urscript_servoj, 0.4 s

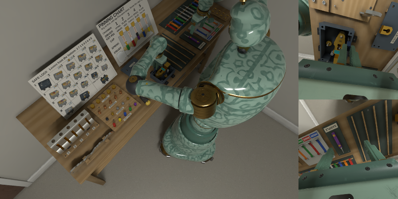R joints 119 69 -117 126 -116 97 -144, 370 -306 1048, 0 0 -100, 17 99 0, 83. L joints 78 19 -88 98 108 -108 23, 425 34 946, 0 0 -100, 100 -2 0, 9. Torso joints 377. Base. Camera 28 653 1950, 25 -37 -89, -78 -63 4
servoj([2.0773, 1.1969, -2.0506, 2.2059, -2.0210, 1.6963, -2.5168]) # right
rq_move(63) # right
servoj([1.3593, 0.3232, -1.5284, 1.7104, 1.8849, -1.8848, 0.3935]) # left
rq_move(233) # left
set_torso([0.377])
set_base([0.000, 0.000, 0.0000])

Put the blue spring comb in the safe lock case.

servoj([1.3547, 0.3220, -1.5295, 1.6994, 1.8884, -1.8849, 0.3848]) # left
rq_move(239) # left
set_base([0.000, 0.000, 0.0001])
